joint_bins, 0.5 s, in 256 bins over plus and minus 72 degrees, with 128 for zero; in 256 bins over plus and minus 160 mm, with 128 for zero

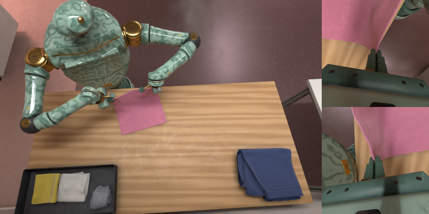R joints 86 27 -88 131 -121 86 -7, 291 4 118, -18 36 -92, 98 -5 -21, 3. L joints 92 68 -87 135 139 -118 15, 304 268 128, -28 1 -96, -96 3 28, 3. Torso joints 279. Base. Camera 798 130 1108, -34 13 -93, 35 94 0

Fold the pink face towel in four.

129 129 133 109 148 131 106 0 134 117 125 106 143 118 125 13 128 128 128 128
